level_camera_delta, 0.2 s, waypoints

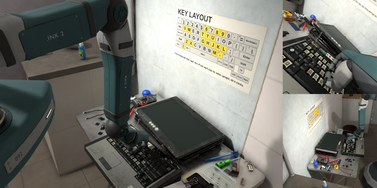R -14 672 679, -6 100 7, 77 0 64, 4, tips 18 32 107, 18 58 108, 6 44 66. Base. Camera 695, 0 51 86, 100 0 0

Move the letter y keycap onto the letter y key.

R500500501516525510497t500502499i501497498m500500500 B500500500
